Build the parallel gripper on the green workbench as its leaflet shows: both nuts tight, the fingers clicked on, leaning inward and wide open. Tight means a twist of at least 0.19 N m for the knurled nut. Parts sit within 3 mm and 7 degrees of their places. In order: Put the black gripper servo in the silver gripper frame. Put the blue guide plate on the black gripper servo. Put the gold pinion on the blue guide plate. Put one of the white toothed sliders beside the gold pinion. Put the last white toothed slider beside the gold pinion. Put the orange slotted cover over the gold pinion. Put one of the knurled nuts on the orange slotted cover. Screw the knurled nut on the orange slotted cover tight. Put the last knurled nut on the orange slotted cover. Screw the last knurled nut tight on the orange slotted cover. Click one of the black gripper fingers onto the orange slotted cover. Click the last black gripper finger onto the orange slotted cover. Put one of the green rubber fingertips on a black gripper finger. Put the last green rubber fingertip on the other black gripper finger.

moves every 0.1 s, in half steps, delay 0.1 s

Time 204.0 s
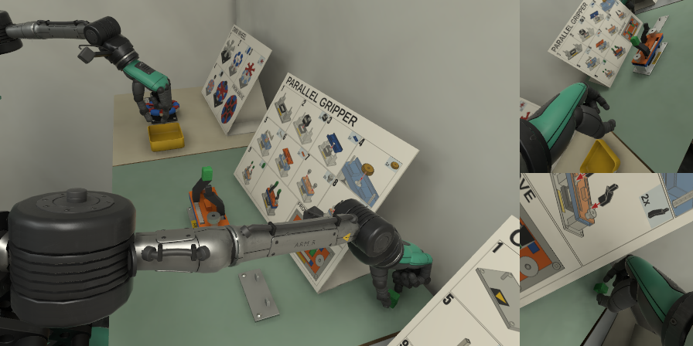C533 R557625353517597481571501570014t515526624i516567625m506544574r490541566l479539560e459556308 L435590454501600500402501520012t515472624i515434625m506456574r490460566l478461560e331549487

Rt500504500i500497500
Rt500503500i500497500
Rt500503500i500497500
Rt500503500i500497500
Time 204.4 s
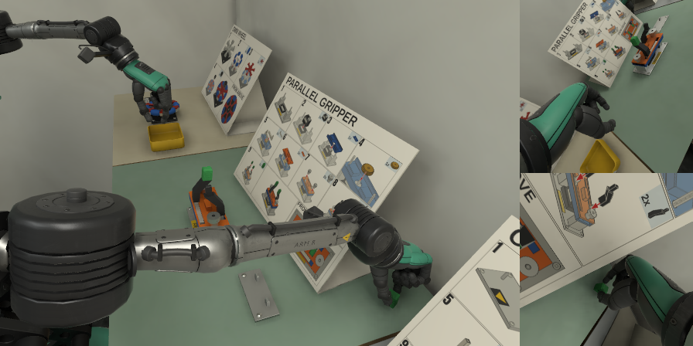C533 R556625353517597481571501570008t515531624i516564625m506544574r490541566l479539560e459556308 L435590454501600500402501520012t515472624i515434625m506456574r490460566l478461560e331549487

Rt500503500i500497500
Rt500503500i500497500
Rt500499500i500496500
Rt500503499i500497499r500500499
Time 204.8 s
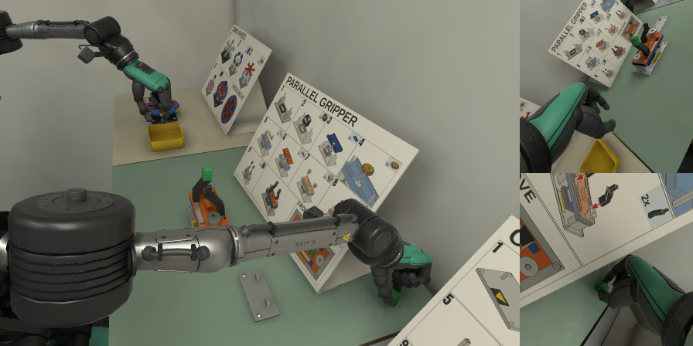C533 R556625353517597481571501570004t515533624i516561625m506544574r490541566l479539560e459556308 L435590454501600500402501520012t515472624i515434625m506456574r490460566l478461560e331549487

Rt500510497i501491497m500500497r500500497l500501498
Rt501517494i502487494l501500497
Rt502517494i503486495m500500497r500500497l501500497
R500496500m500500497r500500497l501500497
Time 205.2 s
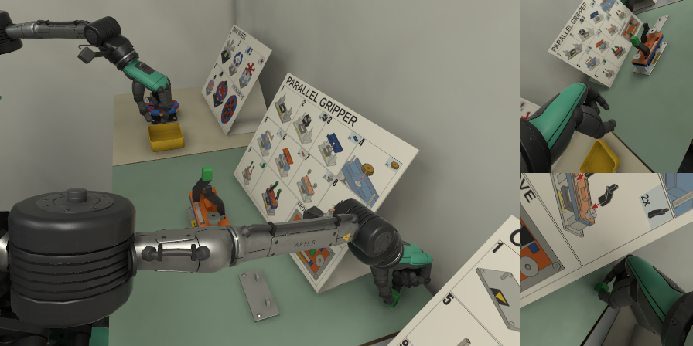C533 R557625353517597481571501570002t515534624i516559625m506544572r490541564l479539558e459556308 L435590454501600500402501520012t515472624i515434625m506456574r490460566l478461560e331549487

R500480500m500500497r500500497
R500458500t502515495i502485494m500500497r500500497l500500498e498468492
R497426499i501485494m500500497r500500497l500500498
R496400500
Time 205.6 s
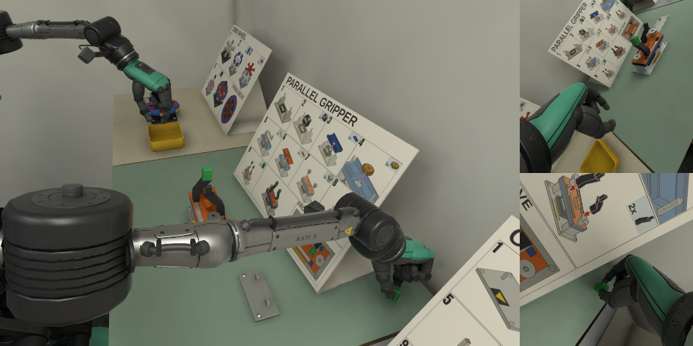C533 R557621353518597481571501570001t515535623i517559625m506544569r490541561l479539555e459553307 L435590454501600500402501520012t515472624i515434625m506456574r490460566l478461560e331549487

R489388501500498500500m500500497r500501497l500501498
R476388505500494500500
R446406508501486502500m500500497e480440441
R418428514501476502500r499501499l500501499e473442426
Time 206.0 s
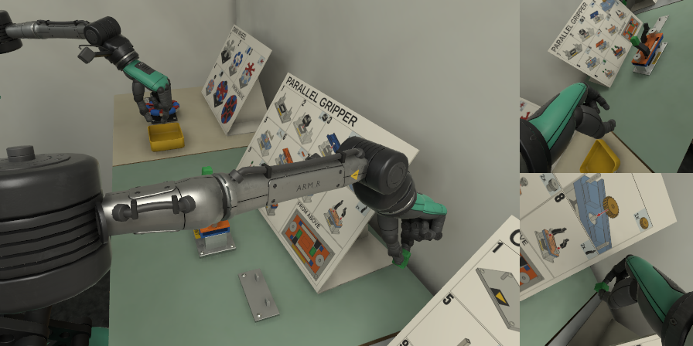C533 R554598354519597482570500572001t515535624i516559625m506544565r490541557l479540552e458541300 L435590454501600500402501520012t515472624i515434625m506456574r490460566l478461560e331548487

R401446515499468503500
R397456517499466503500
R399462521501464502500
R400468522501460502500
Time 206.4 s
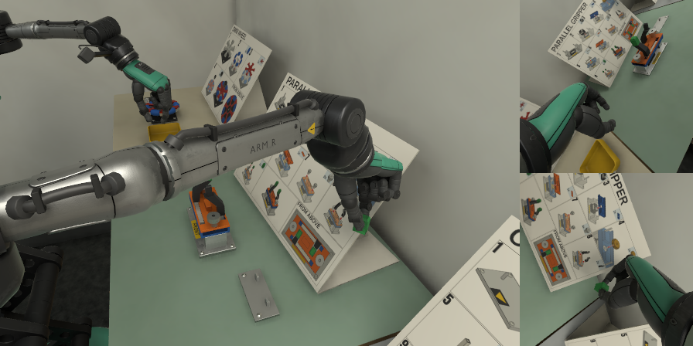C533 R535585356522596486553500585001t515535624i516559625m506544563r490542557l478541551e451532284 L435590453501600500402501520012t515472624i515434625m506456574r490460566l478461560e331549487

R400470527499458503500e475494459
R400472527499458503500e480496468
R401474530501458502500e482498473
R402478532499458503500
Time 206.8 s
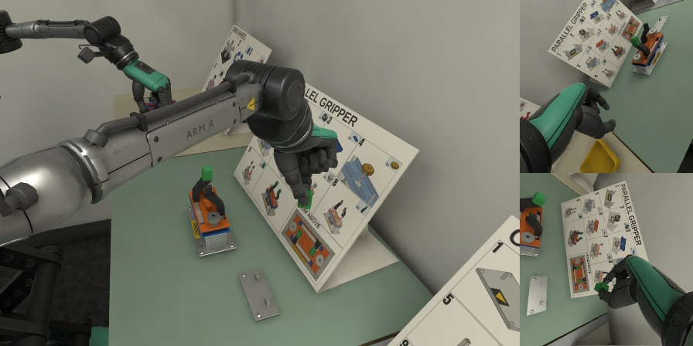C533 R513578362526596492525501597001t515535624i516559625m506544563r490542557l478541551e446530274 L435590454501600500402501520012t515472624i515434625m506456574r490460566l478461560e331549487

R404476536499460503500
R404480540499460503500
R407480550501462502500
R411482559501464502500e508484521
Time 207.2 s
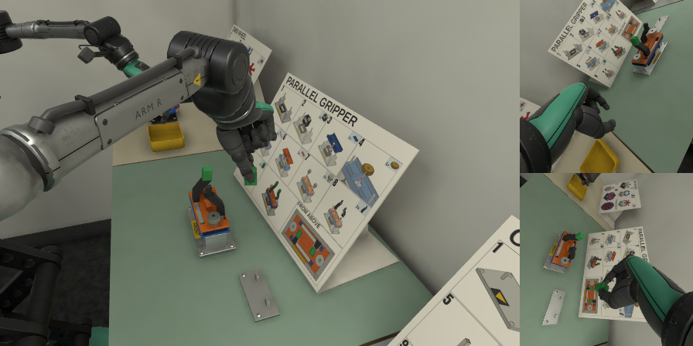C533 R492573369527596500495502600001t515535624i516559625m506544563r490542557l478541551e444530271 L435590454501600500402501520012t515472624i515434625m506456574r490460566l478461560e331549487

R421486574501466502500
R437496584499472503500
R468530576499482503500
R496562555501490502500e526512543
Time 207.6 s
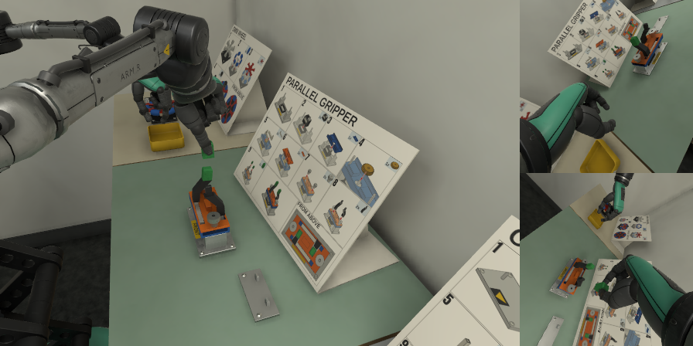C533 R475570385525597506471502596001t515535624i516559625m506544563r490542557l478541551e447527279 L435590453501600500402501520012t515472624i515434625m506456574r490460566l478461560e331549487

R505574529e517516525
R504570507
R501556497502500499500
R499536498
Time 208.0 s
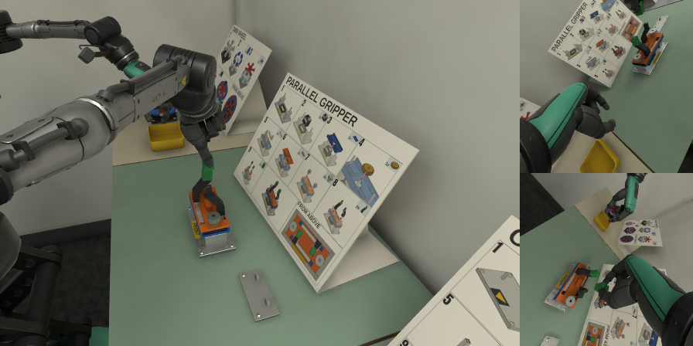C533 R474582392524597507467502594001t515535624i516559625m506544563r490542557l478541551e452530286 L435590454501600500402501520012t515472624i515434625m506456574r490460566l478461560e331548487

R500518500
hold
hold
hold
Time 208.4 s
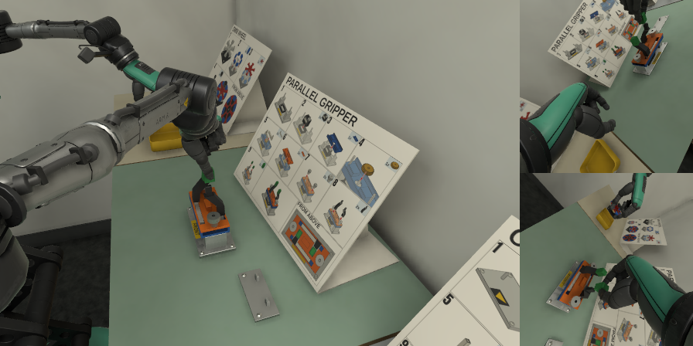C533 R474589392525597508467501594001t515535624i516559625m506544563r490542557l478541551e452533285 L435590454501600500402501520012t515472624i515434625m506456574r490460566l478461560e331548487

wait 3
R500502496505500502500
R498504492510500502500
R497504488512500503500
R497504490512500503500
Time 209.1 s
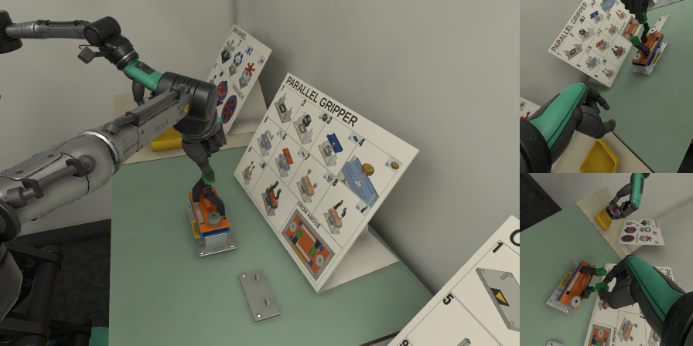C533 R474590392524597511467497594001t515535624i516559625m506544563r490542557l478541551e452534283 L435590454501600500402501520012t515472624i515434625m506456574r490460566l478461560e331548487

R499506494508500503500
R499510498
R498512501
R498510501
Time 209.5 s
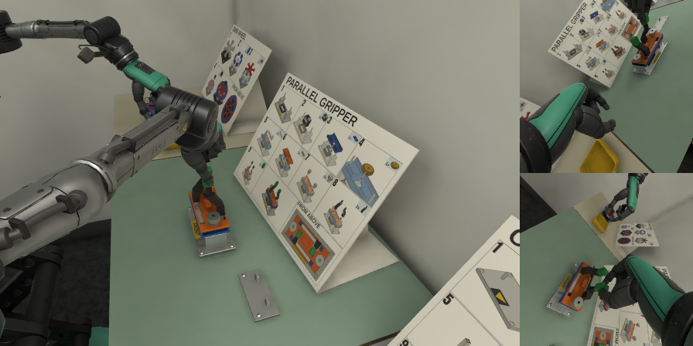C533 R474591390522596517467491594001t515535624i516559625m506544563r490542557l478541551e451537280 L435590453501600500402501520012t515472624i515434625m506456574r490460566l478461560e331548487

R500510500
R500510500
R500510500
R500510500
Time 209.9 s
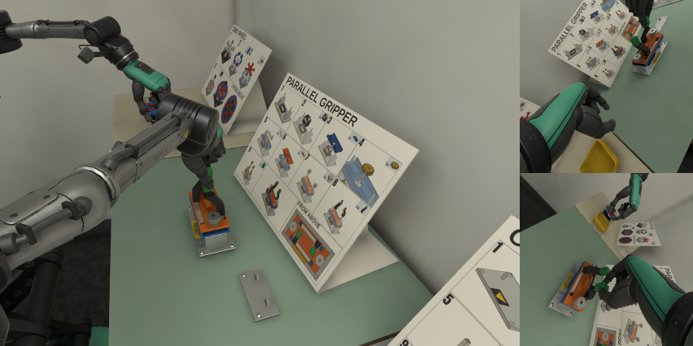C533 R474593391522596517467491594001t515535624i516559625m506544563r490542557l478541551e451538280 L435590454501600500402501520012t515472624i515434625m506456574r490460566l478461560e331548487

R500510500
R500508500
R500508500
R500510500
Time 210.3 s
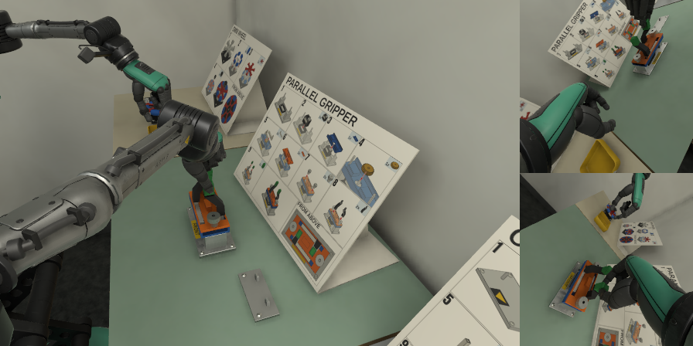C533 R474596391522596517467491594001t515535624i516559625m506544563r490542557l478541551e451539280 L435590454501600500402501520012t515472624i515434625m506456574r490460566l478461560e331548487

Re499496498
hold
R500504500
hold
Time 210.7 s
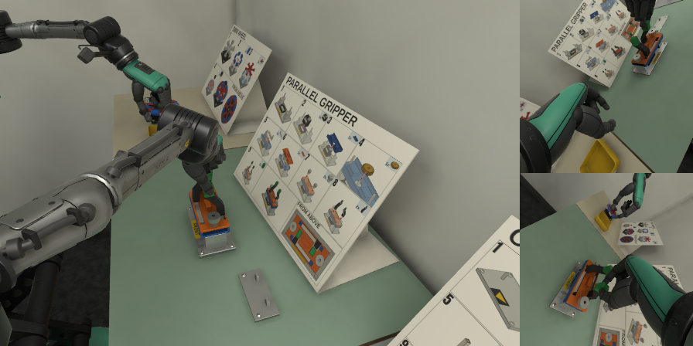C533 R474597391522596517467491594001t515535624i516559625m506544563r490542557l478541551e451539280 L435590453501600500402501520012t515472624i515434625m506456574r490460566l478461560e331549487

hold
R500500500 L500500500
hold
hold
hold
R500500500
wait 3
Rt503512496i502489496m500501499r500501499
R500502500t501505499i501496499m500500499
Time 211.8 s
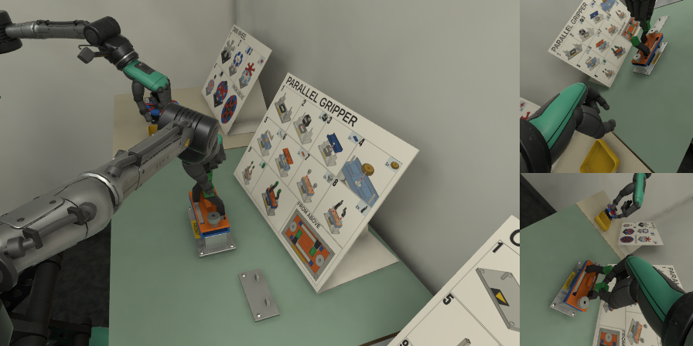C533 R474597391522596517467491594001t515535624i516559625m506544563r490542557l478541551e451539280 L435590454501600500402501520012t515472624i515434625m506456574r490460566l478461560e331549487

Rt500499500i500501500m500499500r500499500
R500504500m500499501r500499500
Rt500498500i500501500
Rt500498500i500502500
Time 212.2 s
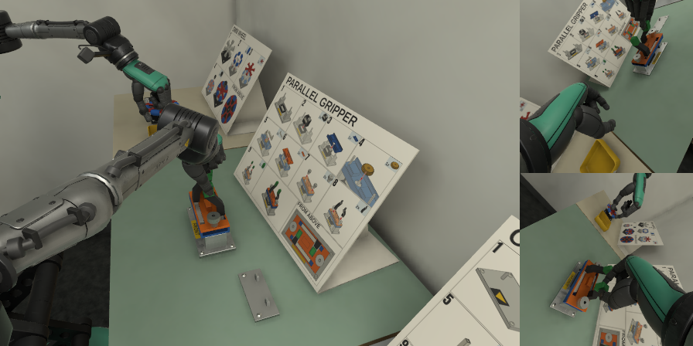C533 R473597391522596517467491594004t515533624i516561625m507544563r490542556l478541551e451539280 L435590453501600500402501520012t515472624i515434625m506456574r490460566l478461560e331549487

Rt500494500i500505500m500500501r500500501l500500501
Rt500489500i499512500m500500504r500499502l500500503
Rt500484500i499516500r500499506l500499503
Rm500499507l501498505
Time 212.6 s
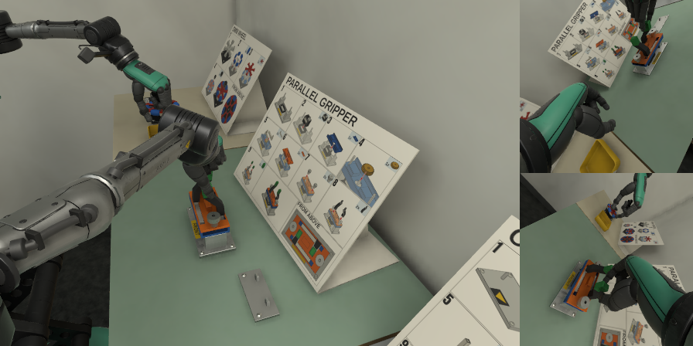C533 R474597391522596517467491594013t515527624i516566625m507544565r490541557l478541552e451539280 L435590454501600500402501520012t515472624i515434625m506456574r490460566l478461560e331549487

Rm500500506
Rm500500505r500500502l500500503
Rr500500502l500500502
Rm500500502r500500502
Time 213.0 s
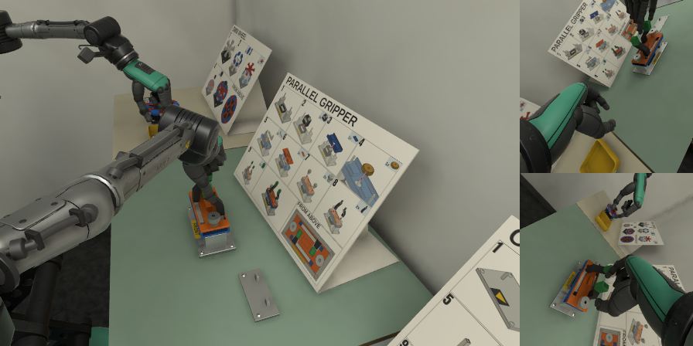C533 R474597391522596517467491594030t515516624i515578625m506543572r490540563l479539557e451539280 L435590454501600500402501520012t515472624i515434625m506456574r490460566l478461560e331549487

Rt500499501r500500502
Rr500500502l501500501
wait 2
R500498500
hold
R500494500
R499480498
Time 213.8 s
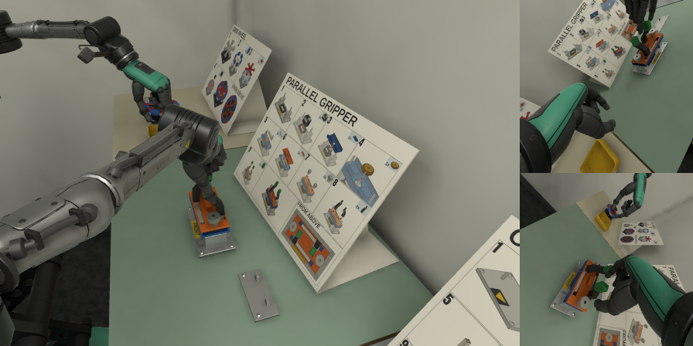C533 R474597391522596517467491594032t515514625i515579625m506543574r490540566l479539559e451539280 L435590454501600500402501520012t515472624i515434625m506456574r490460566l478461560e331549487

R499462494
R500454464498500501500
R502456428495500507500
R505472400492500511500e462502436
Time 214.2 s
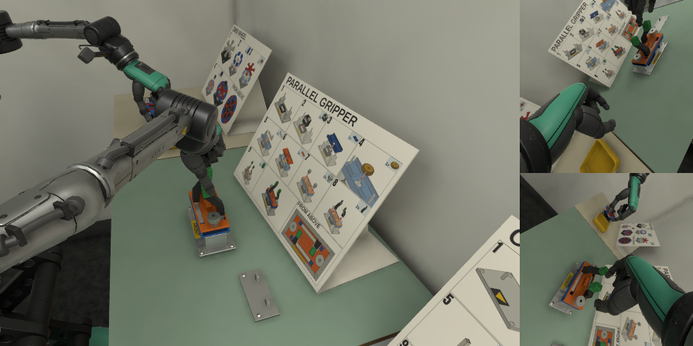C533 R474591389522596517467491594032t515514625i515579625m506543574r490540566l479539559e449538277 L435590454501600500402501520012t515472624i515434625m506456574r490460566l478461560e331549487

R506492384489498514500e455510435
R505504378488498517500e451518435
R505508378488498517500
R504512380486500516500
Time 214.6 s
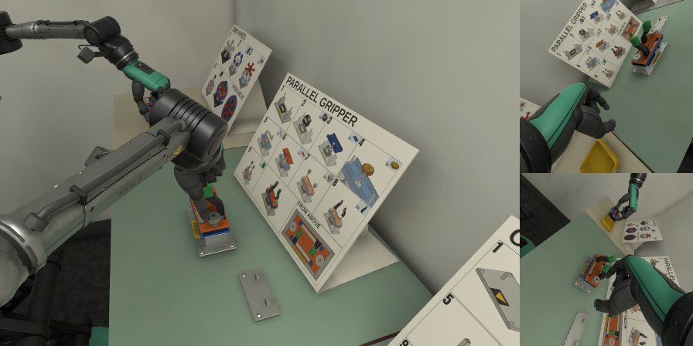C533 R475587364513599510467495594032t515514625i515579625m506543574r490540566l479539559e440540263 L435590454501600500402501520012t515472624i515434625m506456574r490460566l478461560e331549487

R506514386487500515500
R505514402490498512500
R504512418492498511500
R501508439
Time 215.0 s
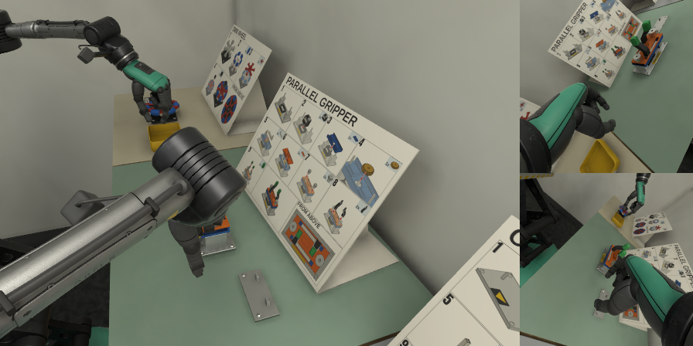C533 R476590339503600503467499594032t515514625i515579625m506543574r490540566l479539559e430545253 L435590453501600500402501520012t515472624i515434625m506456574r490460566l478461560e331548487

R500506460
R501504479
hold
R500500500498500501500
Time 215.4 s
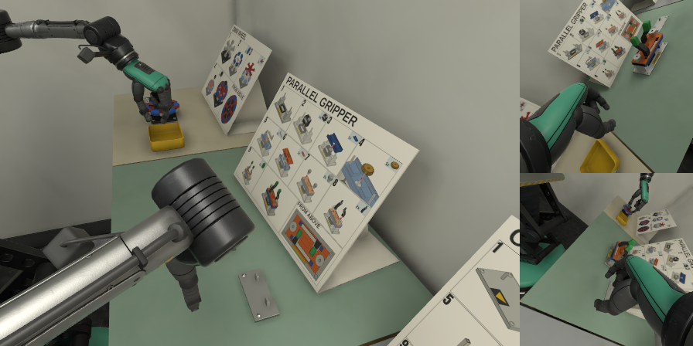C533 R476591330501600501467499594032t515514625i515579625m506543574r490540566l479539559e426546250 L435590453501600500402501520012t515472624i515434625m506456574r490460566l478461560e331548487

R500500500
hold
hold
hold
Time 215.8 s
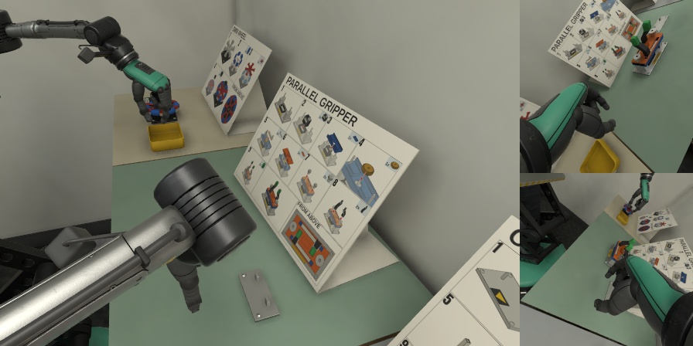C533 R476591330500600500467500594032t515514625i515579625m506543574r490540566l479539559e427546251 L435590454501600500402501520012t515472624i515434625m506456574r490460566l478461560e331548487

hold
hold
hold
hold
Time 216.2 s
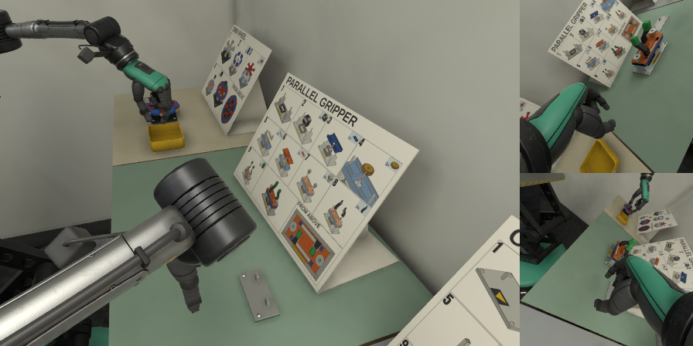C533 R476591330500600500467500594032t515514625i515579625m506543574r490540566l479539559e427546251 L435590454501600500402501520012t515472624i515434625m506456574r490460566l478461560e331548487

hold
hold
hold
hold
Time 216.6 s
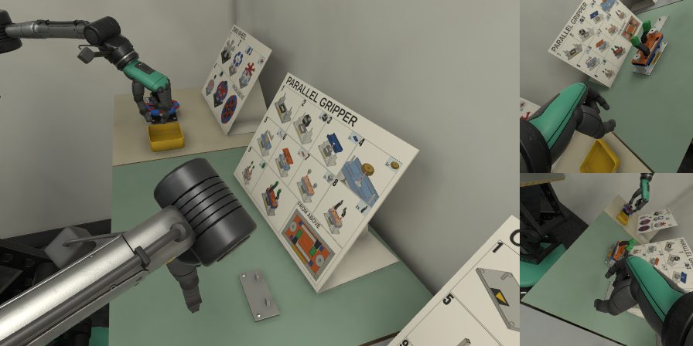C533 R476591330500600500467500594032t515514625i515579625m506543574r490540566l479539559e427546251 L435590454501600500402501520012t515472624i515434625m506456574r490460566l478461560e331548487

done
